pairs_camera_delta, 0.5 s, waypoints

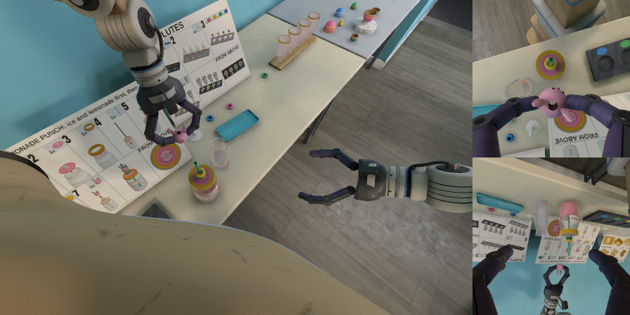R 176 39 491, -80 -5 59, -37 82 -44, 99, tips 0 -58 146, 0 57 146. L -129 -46 490, 17 68 72, -82 50 -27, 27, tips 0 24 130, 0 -20 131. Base. Camera 662, 0 -47 -88

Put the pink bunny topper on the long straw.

R: position x=+0 y=+0 z=+0 grip=+1 thumb thumb_x=+0 thumb_y=+0 thumb_z=+0 index index_x=+0 index_y=+0 index_z=+0 | L: position x=+11 y=+25 z=+12 rotation rx=+0.5 ry=+0.9 rz=+0.5 grip=-15 thumb thumb_x=+0 thumb_y=-4 thumb_z=-1 index index_x=+0 index_y=+7 index_z=-3 | base forward=+0 left=+0 turn_left=+0.0
